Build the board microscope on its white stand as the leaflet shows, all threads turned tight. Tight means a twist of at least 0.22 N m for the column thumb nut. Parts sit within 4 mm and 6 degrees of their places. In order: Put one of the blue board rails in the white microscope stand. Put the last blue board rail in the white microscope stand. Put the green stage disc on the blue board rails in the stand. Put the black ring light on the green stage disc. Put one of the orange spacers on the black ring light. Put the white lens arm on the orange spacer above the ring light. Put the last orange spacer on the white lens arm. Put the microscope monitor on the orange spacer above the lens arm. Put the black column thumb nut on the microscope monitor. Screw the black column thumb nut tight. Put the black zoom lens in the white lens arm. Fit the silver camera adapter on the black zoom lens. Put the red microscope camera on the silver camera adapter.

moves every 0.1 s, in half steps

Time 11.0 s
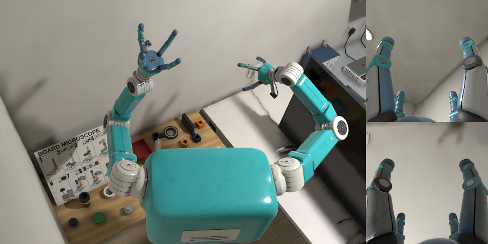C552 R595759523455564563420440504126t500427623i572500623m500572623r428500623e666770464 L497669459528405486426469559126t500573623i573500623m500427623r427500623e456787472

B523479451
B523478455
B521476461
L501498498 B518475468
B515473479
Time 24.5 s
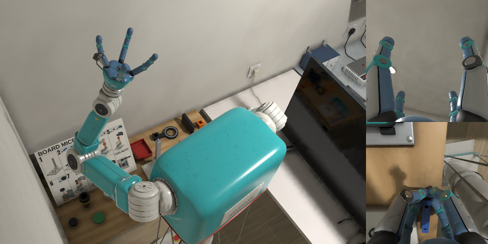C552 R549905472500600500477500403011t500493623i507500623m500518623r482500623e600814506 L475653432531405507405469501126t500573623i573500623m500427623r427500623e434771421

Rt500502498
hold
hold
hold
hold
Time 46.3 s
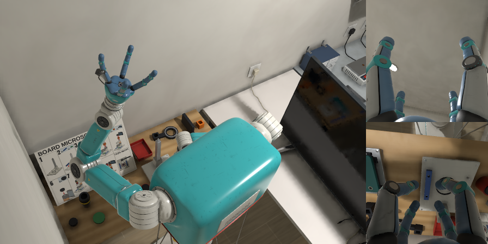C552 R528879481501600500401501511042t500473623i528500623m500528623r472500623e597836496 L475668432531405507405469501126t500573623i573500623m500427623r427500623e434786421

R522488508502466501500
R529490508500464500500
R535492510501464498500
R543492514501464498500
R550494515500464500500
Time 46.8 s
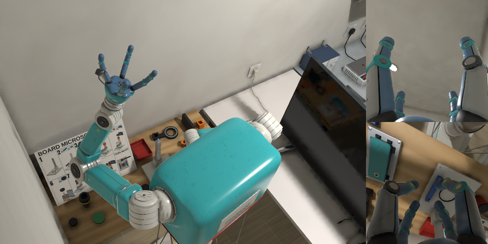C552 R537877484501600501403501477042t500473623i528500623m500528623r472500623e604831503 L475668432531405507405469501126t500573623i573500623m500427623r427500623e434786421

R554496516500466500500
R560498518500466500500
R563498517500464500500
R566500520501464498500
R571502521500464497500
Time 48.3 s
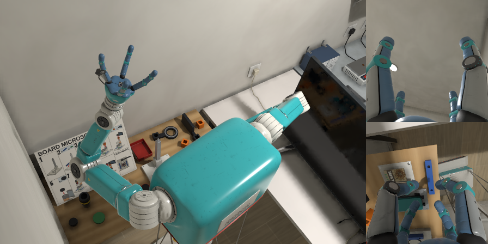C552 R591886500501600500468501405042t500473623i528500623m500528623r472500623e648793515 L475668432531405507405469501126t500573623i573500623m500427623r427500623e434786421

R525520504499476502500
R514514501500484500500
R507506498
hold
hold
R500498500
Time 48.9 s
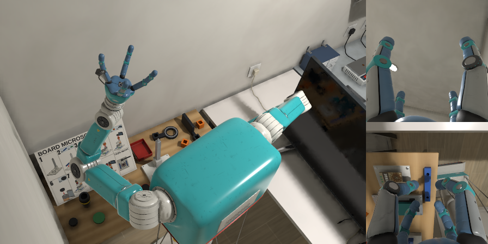C552 R594889500500600500477500403042t500473623i528500623m500528623r472500623e649792514 L475668432531405507405469501126t500573623i573500623m500427623r427500623e434786421

R500502500
R500518500
R501536498
R501554498
R501564498
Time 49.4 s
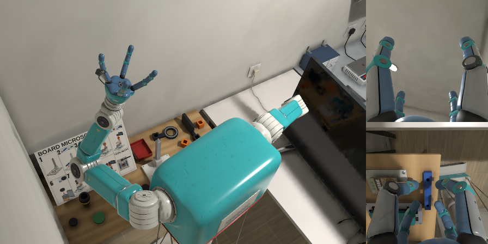C552 R594897500501600500477500403042t500473623i528500623m500528623r472500623e648797513 L475668432531405507405469501126t500573623i573500623m500427623r427500623e434786421

R500556497
R501538498
R500516500
hold
R500498500
hold
Rt500504500i496500500m500496500r505500500
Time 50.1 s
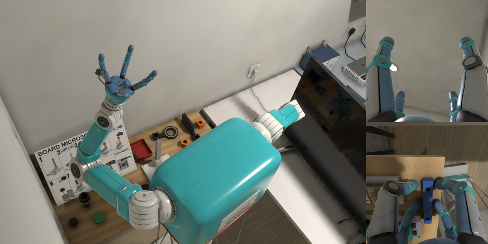C552 R594906500500600500477500403042t500473623i528500623m500528623r472500623e646803511 L475668432531405507405469501126t500573623i573500623m500427623r427500623e434786421

Rm500495500
Rt500505500i495500500m500495500r506500500
Rt500505500i495500500m500495500r506500500
Rt500505500i495500500m500495500r506500500
Rt500505500i495500500m500495500r506500500
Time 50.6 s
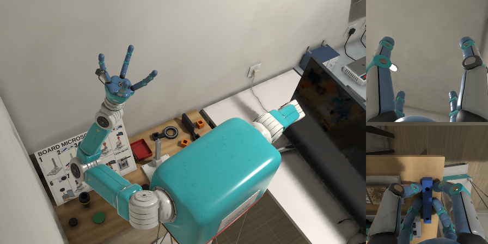C552 R594906500500600500477500403027t500480623i521500623m500521623r480500624e646803511 L475668432531405507405469501126t500573623i573500623m500427623r427500623e434786421

Rt500505500i495500500m500495500r506500500
Rt500501500i497500500m500499500r501500500
Rt500504498i494500497m500493497r507500496
Rt500508496i488500494m500487494r513500493
Rt500511494i483500491m500482491r518500490
Rm500484492r516500492
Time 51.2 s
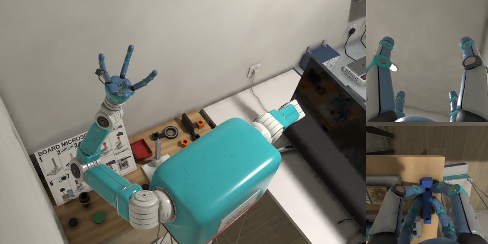C552 R594906500500600500477500403022t500483622i518500622m500518623r483500623e646803511 L475668432531405507405469501126t500573623i573500623m500427623r427500623e434786421

Ri485500493
hold
hold
R500476497
R492456494500496500500
R474446481500484497500
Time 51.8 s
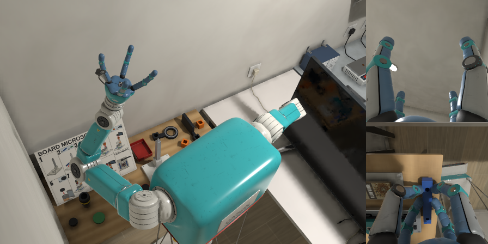C552 R593901499500600500478500402021t500483622i518500622m500518623r484500623e646801512 L475668432531405507405469501126t500573623i573500623m500427623r427500623e434786421

R455446469498472496500
R439450458498464496500
R432458450498462496500
R426466445498464496500
R423472443497464497500
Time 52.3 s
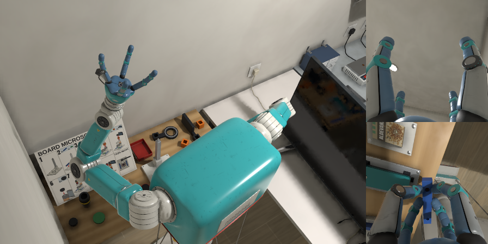C552 R577890488504600499509499400021t500483622i518500622m500518623r484500623e634807517 L475668432531405507405469501126t500573623i573500623m500427623r427500623e434786421

R418478442497462497500
R416482442496462499500
R413488445497464500500
R413492448497464500500
R412494450497464500500
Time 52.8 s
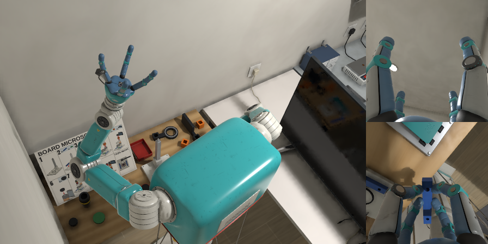C552 R553886473505600498544496410021t500483622i518500622m500518623r484500623e608819517 L475668432531405507405469501126t500573623i573500623m500427623r427500623e434786422

R410498456497464503500e400524481
R411502461497462503500e404516479
R410504468497462503500e405506480
R411504477499464504500e411498480
R412506485500464503500
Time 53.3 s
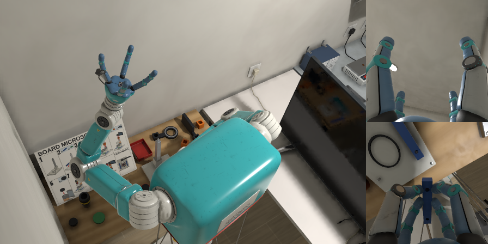C552 R529887464504600498572496431021t500483622i518500622m500518623r484500623e581823511 L475668432531405507405469501126t500573623i573500623m500427623r427500623e434786422

R413510497500462503500
R414510508499462504500
R418512522499464504500
R420512533500464503500
R424512547500464503500
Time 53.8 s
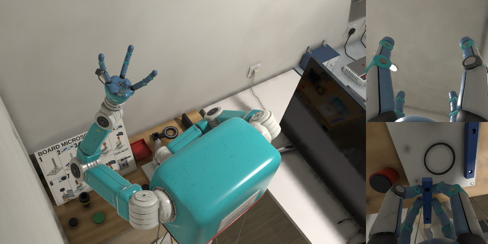C552 R505891467502600499592498460021t500483622i518500622m500518623r484500623e562817507 L475668432531405507405469501126t500573623i573500623m500427623r427500623e434786422

R432512553500468503500
R457520540502478501500
R479526519502488501500
R495518506
hold
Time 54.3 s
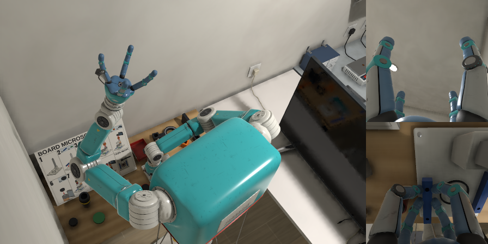C552 R494897476501600500597499477021t500483622i518500622m500518623r484500623e555814503 L475668432531405507405469501126t500573623i573500623m500427623r427500623e434786422

hold
hold
R500498500
R500502500
R499506502
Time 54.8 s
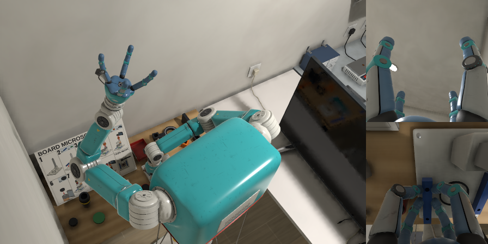C552 R494897476501600500597499477021t500483622i518500622m500518623r484500623e555815503 L475668432531405507405469501126t500573623i573500623m500427623r427500623e434786422

R500508503
R502508501
R501508498
R500508500
R500508500
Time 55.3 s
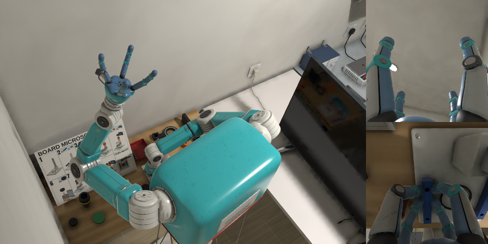C552 R494900477501600500597499477021t500483622i518500622m500518623r484500623e554816501 L475668432531405507405469501126t500573623i573500623m500427623r427500623e434786422

R500508500
R500508500
R500506500
hold
hold
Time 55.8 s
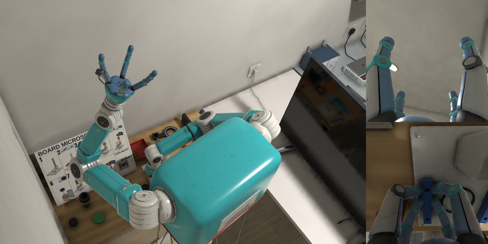C552 R494902476501600500597499477021t500484622i518500622m500518623r484500623e554817500 L475668432531405507405469501126t500573623i573500623m500427623r427500623e434786422

L501498498
hold
Rt500505498i492500497m500492497r508500497 L495500506497502497500t500492500i491500500m500509500r509500500
Rt500499500i499500500m500499500r501500500 L481504521492502494500t500488500i488500500m500512500r512500500
Rt500498500i501500500m500501500r499500500 L463512540486504489500t500489500i489500500m500511500r511500500
Rt500497500i503500500m500502500r497500500 L446518557478508482500t500491499i490500499m500510499r510500499
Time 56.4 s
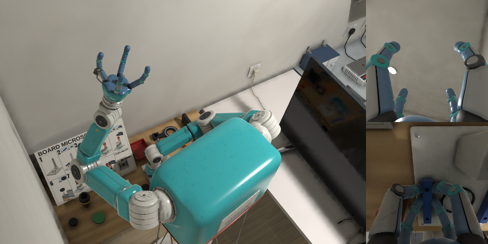C552 R494902477501600500597499477024t500482622i519500623m500519623r482500623e554816500 L471670436526404512404474504111t500562623i562500624m500438624r438500623e435789421

Rt500497500i504500500m500503500r497500500 L438524568474510479500t500494500i489500500m500511500r511500500
Rt500492500i508500500m500507500r491500500 L435532571473510476500t500495500i489500500m500511500r511500500
R503488497t500492500i508500500m500508499r490500499 L436538569473510476500t500495500i488500500m500512500r512500500
R507470495502500501500i505500501m500506500r493500500 L436540567473510476500t500494500i488500500m500512500r512500500
R518452487505502504500i502500500m500503500r497500500 L437546565474510474500t500492500i495500500m500505500r505500500
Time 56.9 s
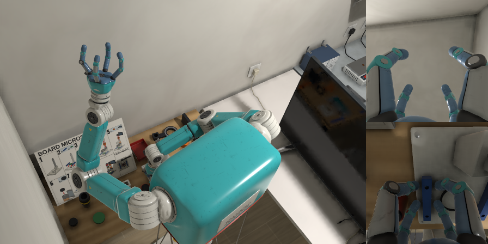C552 R495900476500600500597500477040t500473622i527500623m500527623r473500623e555816502 L452679456507406534402499517086t500553623i546500623m500454623r454500623e435797416

R537440470505508507500 L440552562474510474500t500491500i495500500m500505500r505500500
R554432469508512509500t500500501 L445554559474510474500t500491500i497500500m500503500r503500500
R565426480514516511500 L445556556474510474500t500501500i494500499m500506499r506500499
R564426503514520514500 L447562553476510473500t500488498i477500494m500523494r523500494
R559430532513522516500 L449566551476510473500t500496499i495500499m500505499r505500499
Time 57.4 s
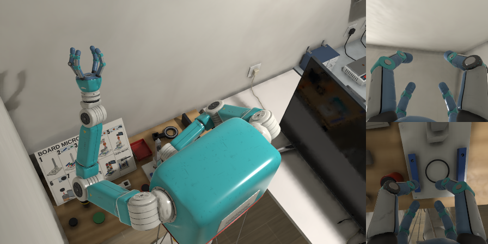C552 R508882472491599511593512466042t500472623i527500623m500528623r472500623e566812514 L435696473489417555407528523067t500544623i536500622m500464622r464500622e436805411

R549440557513524516500 L454568548476510473500t500484498i485500497m500515497r515500497
R539450575513524516500 L455570543476510473500t500502501i512500503m500488503r488500503
R531460586510522516500 L459572539476510473500
R523470593509522515500e572474538 L461574535477510471500
R519478598507520513500e570476528 L466576532477510471500
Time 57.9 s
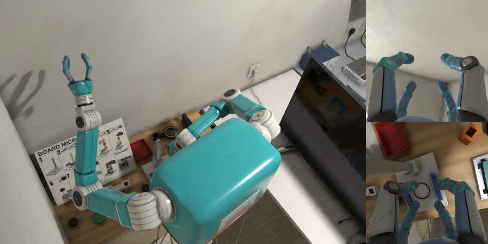C552 R518869494480595524580530448042t500472623i527500623m500528623r472500623e583805526 L422717485475436573421557522065t500539623i539500623m500461623r461500623e436810404

R516484598504520514500 L472576529477510471500
R511490598504520514500 L473578524477510471500
R508494599504518514500 L475578521477508471500
R506498600504518514500 L481580518477508471500
R505502602503518513500 L486580514477508471500
